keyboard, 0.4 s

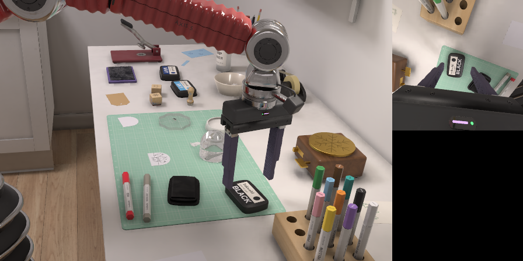R 134 512 773, -1 100 0, -91 -1 -42, 84. Camera 577, 3 47 88, 100 -6 0

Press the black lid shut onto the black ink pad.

> d2 f37 w10 q1 x33
